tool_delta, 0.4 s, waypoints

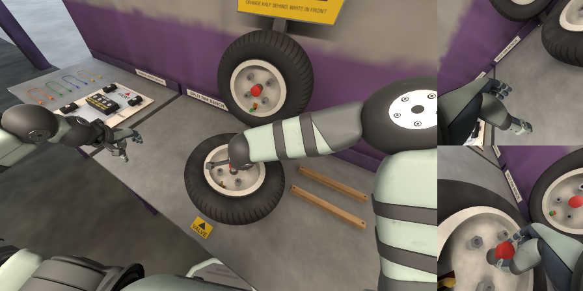R 55 499 337, 1 100 0, 7 0 100, 23, tips 13 14 104, 13 62 106, 5 37 55, -8 36 48. L -294 437 354, -1 100 0, -22 -1 -98, 70, tips 13 2 105, 18 -81 105, 3 -81 105, -10 -81 102. Base. Camera 635, 0 76 65, 100 0 0

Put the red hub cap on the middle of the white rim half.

R500500514500500500485t500507499i501493499m500500499r500500499 L500500500500500500499t500500500i500501501m500501500 B500500500
